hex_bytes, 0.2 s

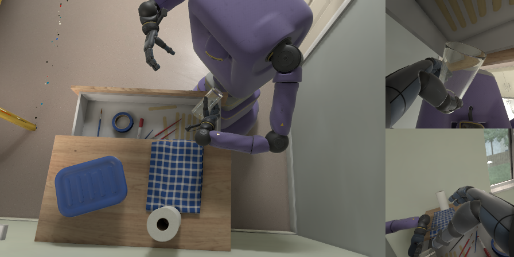R -107 883 532, 63 46 -62, -56 -28 -78, 83, tips 17 -11 104, 26 92 107, 7 92 107. L 80 1092 444, -3 -11 99, -56 -82 -11, 54, tips 17 -7 106, 26 -76 107, 7 -76 107. Camera 1143, 0 96 28, 100 0 0

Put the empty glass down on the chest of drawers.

8008008008008008000008008008008008008008008008007AA8AB76290C88E93A869800800800800800800800800800
